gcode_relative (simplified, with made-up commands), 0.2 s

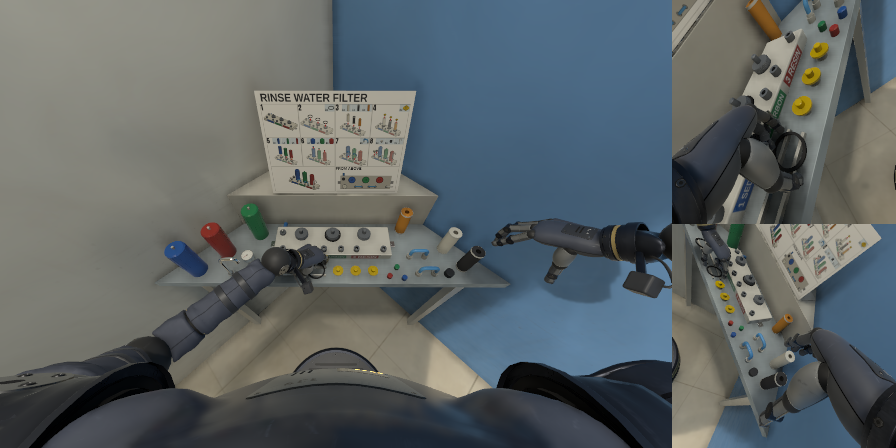R 345 -417 283, 0 0 -100, 79 62 0, 96, tips 15 -12 123, 21 106 124, 4 106 125, -13 107 122, -28 104 102. L 435 67 18, 0 0 -100, -69 73 0, 45, tips 15 -6 124, 15 -88 126, 6 -44 74, -10 -40 66, -21 -39 60. Base. Head 0 55. Camera 122 0 737, 57 0 -82, 0 -100 0

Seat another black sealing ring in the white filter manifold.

T2 G91 G1 X0.0 Y0.0 Z0.0 A0.0 B0.0 C0.0 S38.1
T2 M100 (thumb) 0.0 -2.5 0.0
T2 M100 (index) 0.0 1.9 0.0
